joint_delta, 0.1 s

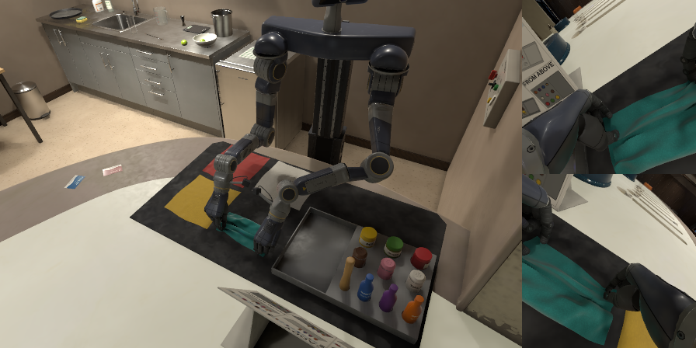R joints 28 13 -23 86 9 -62 4, 528 -237 16, -1 12 -99, 99 -13 -2, 0, tips 16 51 123, 16 65 125, 6 45 63, -10 43 56, -22 42 51. L joints 5 52 -81 59 25 -50 62, 573 -63 16, -3 -12 -99, -99 16 1, 14, tips 15 -26 124, 15 -67 126, 7 -43 74, -10 -40 66, -21 -39 59. Torso joints 790. Base. Camera 1194 233 989, -67 -31 -67, -38 92 -4

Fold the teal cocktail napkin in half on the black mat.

R500500500499500500500500t501513494i502483495m500500500r500500500l500500500 L498500500497500502500513t500506500i500487496m500500500r500500500l500500500 B500500500
